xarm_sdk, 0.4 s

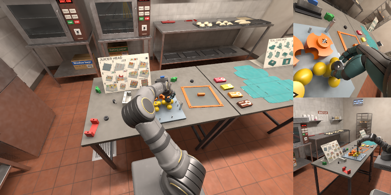R 531 -128 102, 0 0 -100, 46 -89 0, 38, tips 16 15 105, 18 66 105, 4 66 105. Base. Head -12 47. Camera 18 144 713, 67 -14 -73, -20 -98 0
arm.set_servo_cartesian([530.8, -127.8, 102.4, 179.8, -0.1, 27.3])
arm.set_gripper_position(405)
arm.move_thumb(16.3, 14.9, 104.8)
arm.move_index(17.7, 66.0, 105.2)
arm.move_middle(3.8, 65.7, 105.2)
base.move(0.0, 0.0, 0.0)
head.move(-11.5, 46.9)

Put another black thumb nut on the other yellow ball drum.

arm.set_servo_cartesian([527.6, -75.4, 132.1, 180.3, 0.3, 35.3])
arm.set_gripper_position(478)
arm.move_thumb(12.9, 10.3, 104.4)
arm.move_index(17.7, 68.0, 105.2)
arm.move_middle(3.8, 67.7, 105.2)
